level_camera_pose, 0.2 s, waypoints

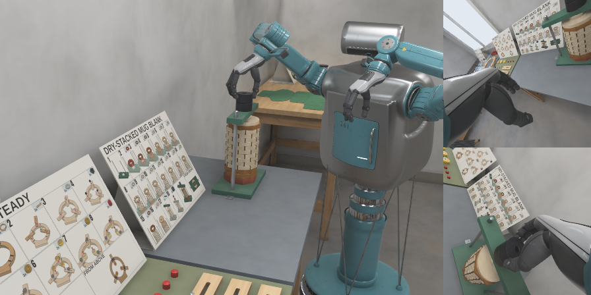R 87 331 1568, 0 100 0, -97 0 -24, 47, tips 14 13 124, 21 74 125, 4 75 125. L 426 350 1421, 0 100 0, 78 0 62, 63, tips 15 -8 124, 21 -86 126, 5 -86 126. Base. Camera 652, 1 31 95, 100 -4 0
R522583642500600500403500476047t500500500i500500500m500500500 L607587605500600500578500562063t500500500i500500500m500500500 B500500500

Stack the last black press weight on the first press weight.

R522583642500600500403500476049t500499500i500501500m500501500 Lt500501500
